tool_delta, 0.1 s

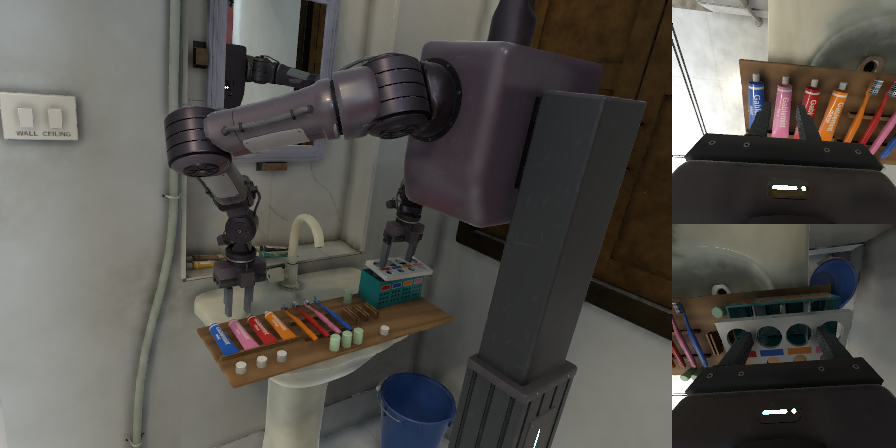R 233 495 1216, -9 100 4, 83 5 56, 89. L -170 548 946, 0 100 0, 82 0 57, 36. Base. Camera 623, 4 31 95, 99 -11 0

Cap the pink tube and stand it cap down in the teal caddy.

R505500501500500500490 L501500511500500500500 B500500500
